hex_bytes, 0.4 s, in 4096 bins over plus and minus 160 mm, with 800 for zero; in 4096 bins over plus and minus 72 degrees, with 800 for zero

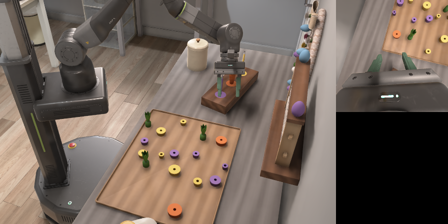R 221 796 1054, -2 82 -57, -100 0 3, 57. Base. Camera 934, -1 64 77, 100 1 0

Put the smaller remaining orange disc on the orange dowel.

9C789DAB76EF7F89837AE800800800
